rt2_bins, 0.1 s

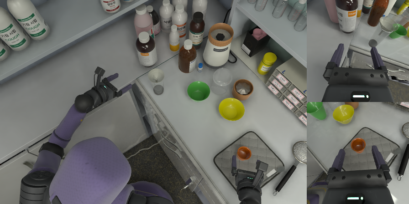R 277 -408 79, 87 0 -49, 0 -100 0, 68. L 491 81 113, 79 -49 -37, -51 -86 4, 68. Camera 76 -211 923, 39 17 -90, 21 -97 -9

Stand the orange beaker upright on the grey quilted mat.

0 128 128 134 128 128 128 0 128 128 128 128 128 128 0
